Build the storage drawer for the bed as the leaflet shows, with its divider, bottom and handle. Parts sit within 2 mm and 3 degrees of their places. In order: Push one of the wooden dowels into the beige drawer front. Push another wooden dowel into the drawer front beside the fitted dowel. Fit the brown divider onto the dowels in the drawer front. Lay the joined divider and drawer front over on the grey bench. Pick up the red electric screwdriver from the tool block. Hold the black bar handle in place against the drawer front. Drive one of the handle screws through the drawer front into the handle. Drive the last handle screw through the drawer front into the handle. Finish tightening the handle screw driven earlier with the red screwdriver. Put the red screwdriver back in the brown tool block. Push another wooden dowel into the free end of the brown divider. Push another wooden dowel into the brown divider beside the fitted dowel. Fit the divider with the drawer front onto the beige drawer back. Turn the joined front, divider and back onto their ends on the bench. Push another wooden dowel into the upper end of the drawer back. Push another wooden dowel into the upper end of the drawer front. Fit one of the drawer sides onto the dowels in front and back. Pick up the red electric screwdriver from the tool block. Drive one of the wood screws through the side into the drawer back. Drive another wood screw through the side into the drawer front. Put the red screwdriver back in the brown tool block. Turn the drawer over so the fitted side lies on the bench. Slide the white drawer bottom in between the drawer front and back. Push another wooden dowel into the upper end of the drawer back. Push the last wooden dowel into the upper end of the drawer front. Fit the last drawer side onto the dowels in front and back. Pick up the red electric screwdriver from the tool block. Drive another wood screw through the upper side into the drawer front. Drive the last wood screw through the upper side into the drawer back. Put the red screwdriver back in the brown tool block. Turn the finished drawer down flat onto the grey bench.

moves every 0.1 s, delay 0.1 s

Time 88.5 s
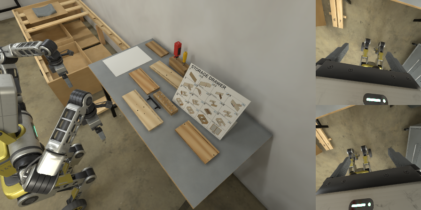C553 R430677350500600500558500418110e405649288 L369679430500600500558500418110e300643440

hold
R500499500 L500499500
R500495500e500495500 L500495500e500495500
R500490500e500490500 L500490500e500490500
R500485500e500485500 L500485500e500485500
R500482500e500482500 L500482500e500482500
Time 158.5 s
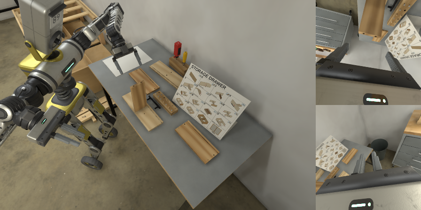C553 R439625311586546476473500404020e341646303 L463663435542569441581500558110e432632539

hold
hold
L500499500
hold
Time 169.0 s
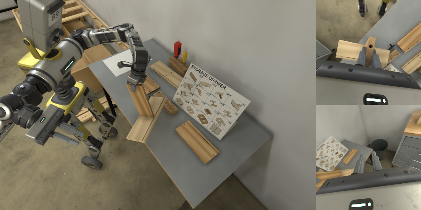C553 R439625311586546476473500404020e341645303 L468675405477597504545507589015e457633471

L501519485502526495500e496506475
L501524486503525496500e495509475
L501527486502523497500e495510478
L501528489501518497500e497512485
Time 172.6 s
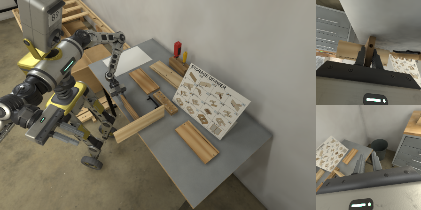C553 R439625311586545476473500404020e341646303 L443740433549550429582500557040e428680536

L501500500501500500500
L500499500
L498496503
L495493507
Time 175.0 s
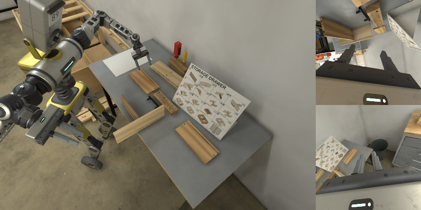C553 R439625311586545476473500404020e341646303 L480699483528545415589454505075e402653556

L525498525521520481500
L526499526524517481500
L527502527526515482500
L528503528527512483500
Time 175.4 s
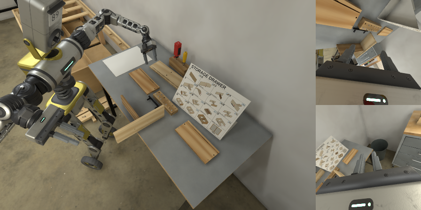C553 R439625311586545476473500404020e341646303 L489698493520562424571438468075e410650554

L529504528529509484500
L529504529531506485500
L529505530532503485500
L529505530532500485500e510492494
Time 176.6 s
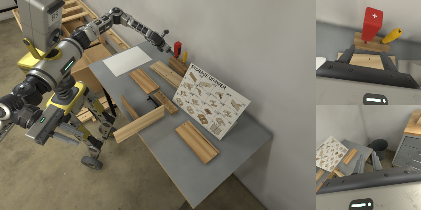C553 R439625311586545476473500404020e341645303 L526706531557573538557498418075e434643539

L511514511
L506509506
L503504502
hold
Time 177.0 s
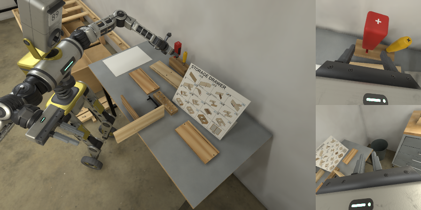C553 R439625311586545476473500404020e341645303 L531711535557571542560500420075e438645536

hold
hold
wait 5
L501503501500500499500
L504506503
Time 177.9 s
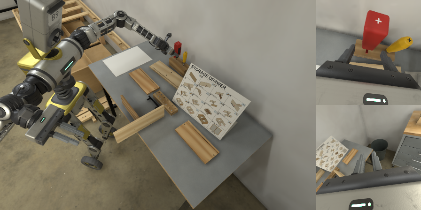C553 R439625311586545476473500404020e341645303 L531711535557571542559500420075e438645536

L508510506
L511514508501501500500
L511515509501501499500
L511515509
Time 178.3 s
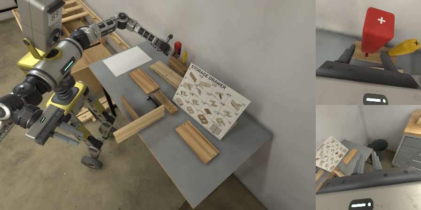C553 R439625311586545476473500404020e341645303 L535717539558570542559500419075e441647533

L509511506
L506507504
hold
L500501501
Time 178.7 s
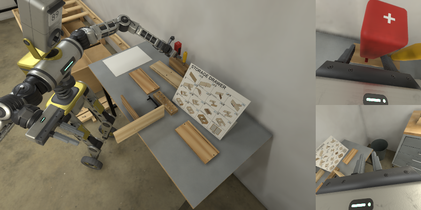C553 R439625311586545476473500404020e341645303 L538720541558569542559500419075e443650531

hold
L500501500500500500460
L500501500500500500460
L500500500500500500460
L500500500500500500460
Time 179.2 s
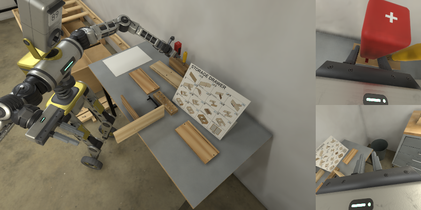C553 R439625311586545476473500404020e341645303 L538720541558569542559500419042e443650531

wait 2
L500497500
L500491500
L500481500
L500470500e492492509
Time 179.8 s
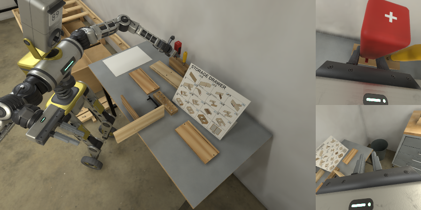C553 R440625312586546476473500404020e341645303 L538717541558570542559500419042e442648532

L500463500e491491510
L500461500
L500467499
L500477499
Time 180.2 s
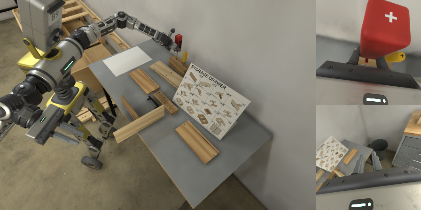C553 R439624311586545476473500404020e340645303 L538702541558570542559500419042e439644535

L500487499
L500494500
hold
L500499500501500499500
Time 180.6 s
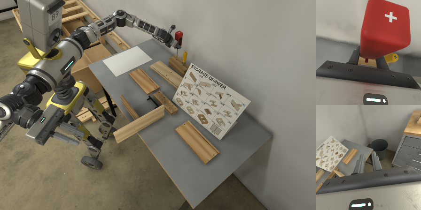C553 R439625311586545476473500404020e340645303 L538699541558570542559500419042e438643536

hold
hold
hold
B501500505
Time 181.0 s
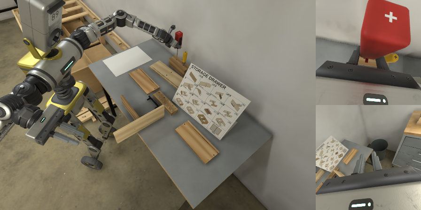C553 R439625311586545476473500404020e340645303 L538699541559569543559500419042e438643536

B504500519
L499499501 B508500537
R502500501 L499500502 B512501552
B513501557
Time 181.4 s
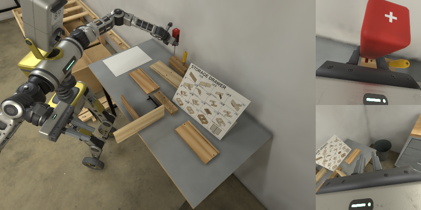C553 R454625319588545485483500402020e356645302 L529699557554569548566500425042e431643542

R501500501 L500500501 B512501552
B508500538
R498500499 L500498499 B504500519
R498500498 L500498497
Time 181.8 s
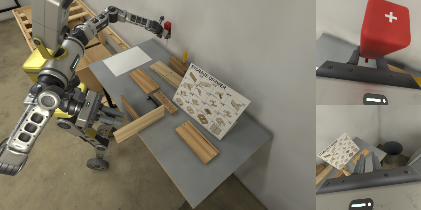C553 R471625331589546495494500400020e376645301 L517699576548569554575500433042e421644549

R498500498 L501497497
hold
L500499500
hold
hold
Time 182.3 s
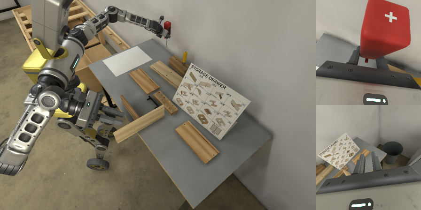C553 R470625330589545495494500400020e375645301 L518699575548569554574500433042e422644549

R503503508498498501497
R507508518496495503500
R512515532493492505500
R517521543491489507500
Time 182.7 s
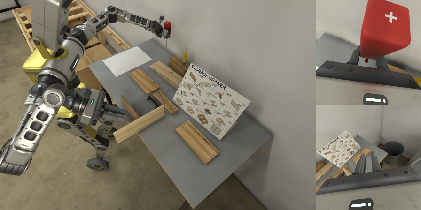C553 R473628338587549498501494400017e382646302 L518699575548569554574500433042e422644549

R519525550490487508500
R520528552490486508500
R519531552490485507500
R519532551490485507500
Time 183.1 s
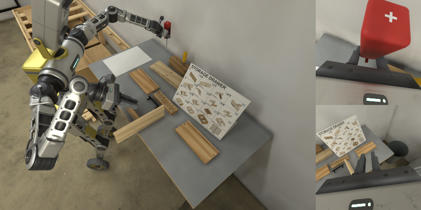C553 R481640360581559507522481404017e403650308 L518699575548569554574500433042e422644549

R519533550490485507500
R519534550491485506500
R518536549492485505500
R517537548492485505500
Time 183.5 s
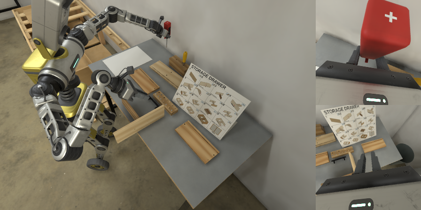C553 R489655381572567515545471415017e420654318 L518699575548569554574500433042e422644549

R517537547493484505500
R517538547493484504500
R517539546494485504500
R516539545494485503500
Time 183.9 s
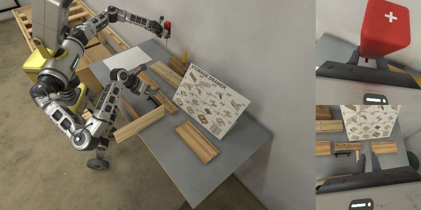C553 R497671401563574523564467431017e431658330 L518699575548569554574500433042e422644549

R515537543495485503500e518494524
R514536539496486503500e515469517
R512532533497488502500e513451517 Le500500500
R510528528497490502500e511446521
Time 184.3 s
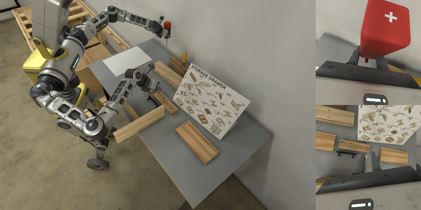C553 R503687419554579530579465449017e438649339 L518699575548569554574500433042e422643549

R508520519498493501500e508453523
R506511510499496500500e503467516
R503505503e501483509
hold
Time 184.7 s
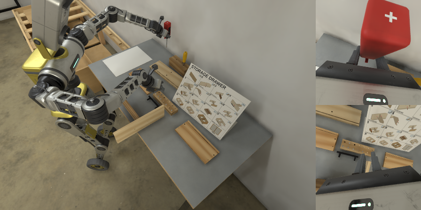C553 R505693425551580531582465455017e441634347 L518699575548569554574500433042e422643549

hold
hold
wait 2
R499500500501500501500
R498501503502500502500
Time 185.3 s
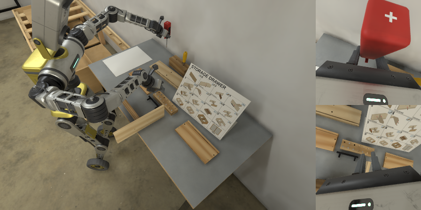C553 R505693425551580532582466455017e441634347 L518699575548569554574500433042e422643549

R496502507504501503500e501500502
R493504512507502505500e501499503
R491504515509503507500e502500505
R490505518512504509500e502502504
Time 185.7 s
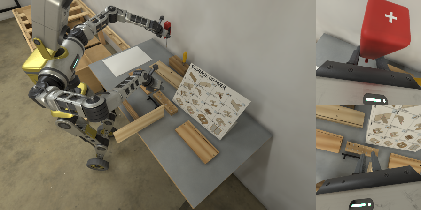C553 R503695429546580538583476450017e441634348 L518699575548569554574500433042e422643549

R488504522514505511500e503502506
R486504525516506513500e503503506
R486502529518508515500e503503507
R487501530520510517500e504503509
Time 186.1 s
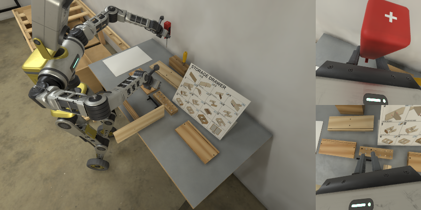C553 R497696440535577553580504440017e442635351 L518699575548569554574500433042e422643549

R487498532521511518500e504504509
R489496532523513520500e504506509
R491494533524515522500e504505511
R496491532525517523500e504504512
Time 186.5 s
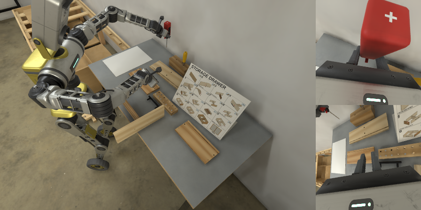C553 R493695454526566571560547435017e444637355 L518699575548569554574500433042e422643549

R500489530525520524500e504504512
R506489527525522525500e504505513
R511490523525524526500
R517492518525527527500
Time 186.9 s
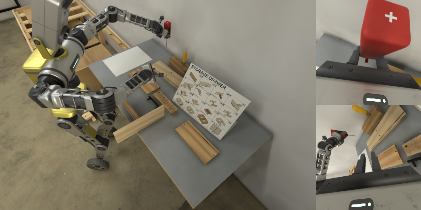C553 R494691465529549582522580444017e445638359 L518699575548569554574500433042e422643549

R521495513525529528500
R525499507525530528500e503507514
R528504500523532528500e503509514
R530511493522534528500e502507514
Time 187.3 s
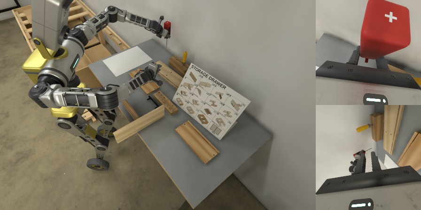C553 R506690469550534580461591486017e447642367 L518699575548569554574500433042e422643549

R528518487520536527500e502505517
R526524481519537526500
R521530475517538526500
R516534470515538525500
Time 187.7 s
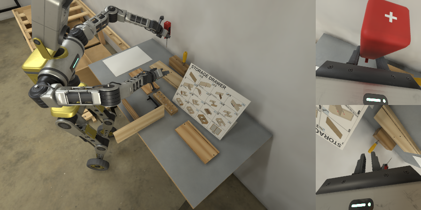C553 R517700462574539555436566539017e448645374 L518699575548569554574500433042e422643549

R508537467513539523500e500506516 Le500500500
R502538465512539522500e500505517 Le500500500
R495535466511539521500e500505515
R490533467510539520500e499506514
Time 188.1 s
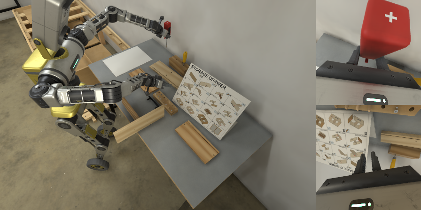C553 R519714449580555524450539577017e448647378 L518699575548569554574500433042e422643549

R485530470509538519500e499508514
R482526475510537519500e499508513
R479520482511536518500e499507513
R478515488512535517500e499508511
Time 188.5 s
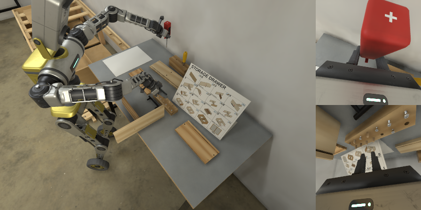C553 R512726437565576492493516598017e447650384 L518699575548569554574500433042e422643549

R478512495513534517500e498508509
R479508500514532516500e499508508
R479505505514530516500e499507508
R481502508513528515500e498506507
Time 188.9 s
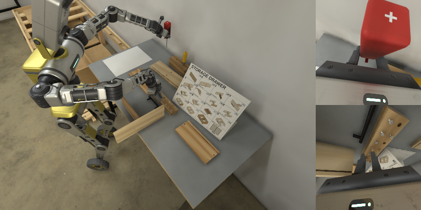C553 R503731436538591483539501592017e447654388 L518699575548569554574500433042e422643549

R483501510513525514500e499507505
R486500510512521513500e499506503
R488498510510518512500
R490497509508515511500
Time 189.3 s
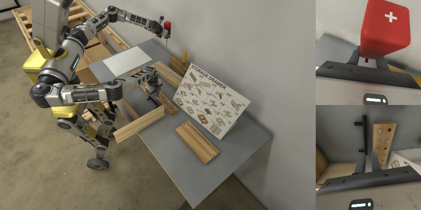C553 R496731440513599491569497573017e446656390 L518699575548569554574500433042e422643549

R492498508507512508500
R494498505505509506500
R496498503503505504500
hold
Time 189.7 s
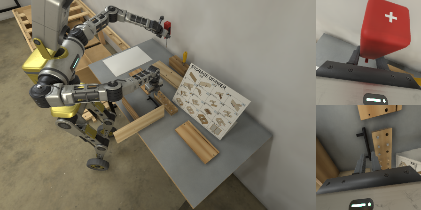C553 R493730443500600500580500560017e446658391 L518699575548569554574500433042e422643549

hold
R500500500500500500500
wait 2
R500503499
R500507499
R500514499
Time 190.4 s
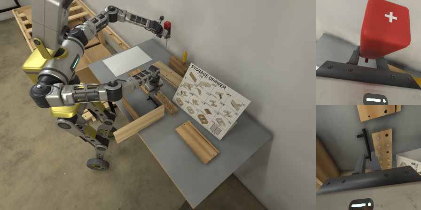C553 R493730443500600500580500560017e446659391 L518699575548569554574500433042e422643549

R500519500
R500519500
R500513500500500499500
R500507499
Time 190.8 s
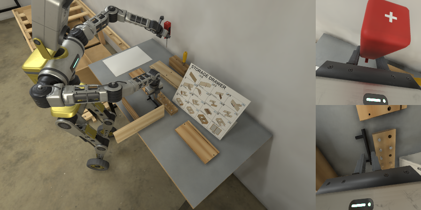C553 R493738443500600500580500560017e444664393 L518699575548569554574500433042e422643549

R500503499
hold
hold
hold
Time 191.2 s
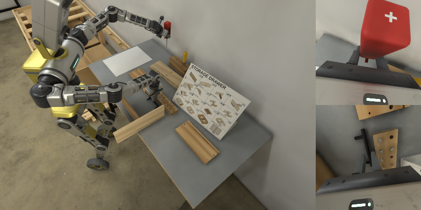C553 R493739443500600500580500560017e444664393 L518699575548569554574500433042e422643549

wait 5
R500502500
R500505500
R499509501
R499512500
R499514500500501500500
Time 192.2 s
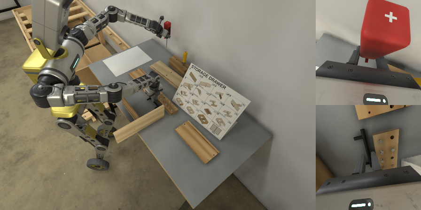C553 R493742443500600500580500560017e443666395 L518699575548569554574500433042e422643549

R499514500
R499512500
R500509500
R499506500
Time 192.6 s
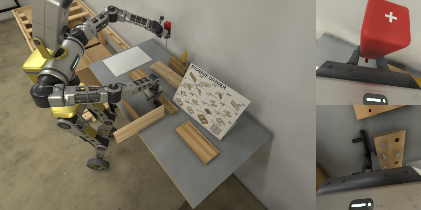C553 R493747443500600500581500559017e442669397 L518699575548569554574500433042e422643549

R500503500
hold
R500501500501500500483
hold
